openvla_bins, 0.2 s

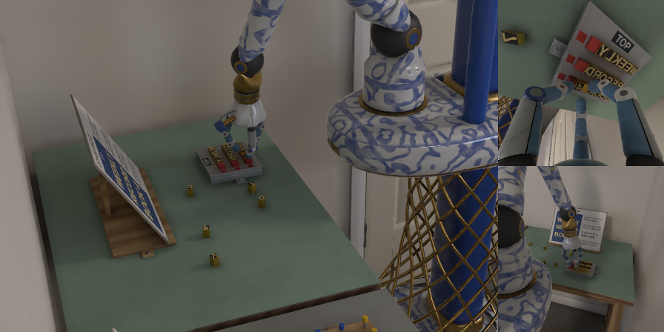R -7 -44 1954, -2 76 65, -31 -62 72, 26, tips 0 -21 146, 18 11 147, -18 11 146. Base. Camera 990, -5 -87 -50

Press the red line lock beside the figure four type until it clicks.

128 131 131 129 128 129 47 128 128 128 128 128 128 128 128 128 128 128 128
